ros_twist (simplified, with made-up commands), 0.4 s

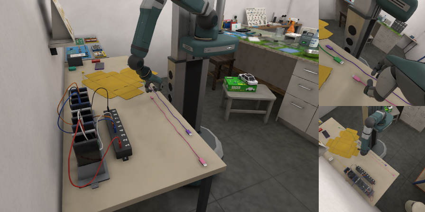R 130 -350 54, -20 -5 -98, 0 100 -5, 6, tips 18 32 107, 18 63 108, 6 43 74. Base. Camera 1051 -694 556, -79 33 -51, 38 92 0

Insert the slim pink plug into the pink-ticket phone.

twist: {linear: {x: -0.029, y: 0.005, z: -0.092}, angular: {x: 0.01, y: 0.02, z: -0.08}}
gripper: {position: 0.006}
thumb: {thumb_x: 0.000, thumb_y: 0.000, thumb_z: 0.000}
index: {index_x: 0.000, index_y: 0.000, index_z: 0.000}
middle: {middle_x: 0.000, middle_y: 0.000, middle_z: 0.000}
cmd_vel: {linear: {x: 0.000, y: 0.000}, angular: {z: 0.000}}
